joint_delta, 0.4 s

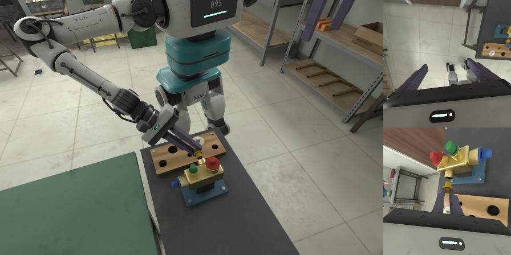R joints 27 92 -55 122 104 -18 33, 439 -278 87, 54 54 -64, -15 -69 -71, 15. L joints 135 26 -112 80 -51 98 -131, 462 146 374, 0 0 -100, 0 -100 0, 128. Torso joints 356. Base. Camera 762 -489 610, -58 35 -74, 54 84 -2

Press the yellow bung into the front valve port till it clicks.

R501495503496493495507485 B500500500
